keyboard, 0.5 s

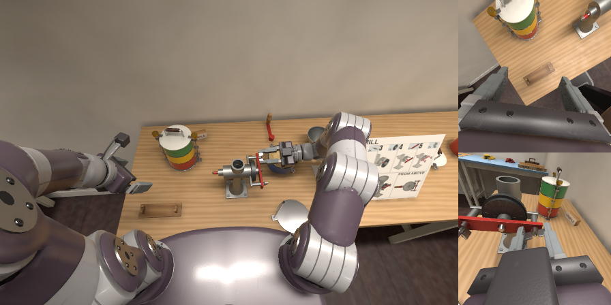R 134 689 447, -98 21 0, -6 -32 95, 35. L -276 520 274, 10 90 42, 76 20 -61, 94. Base. Head -3 56. Camera 861, 0 83 56, 100 0 0

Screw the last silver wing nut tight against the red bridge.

R> w1 k36 l3 z10
